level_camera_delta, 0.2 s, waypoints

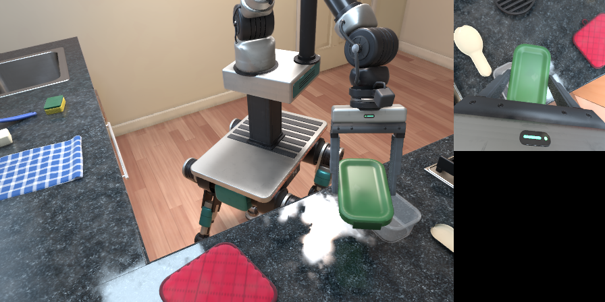R 227 508 519, -4 94 -35, -98 3 19, 97. Camera 638, -6 60 80, 99 10 0

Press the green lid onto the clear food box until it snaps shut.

R509499504500492499492
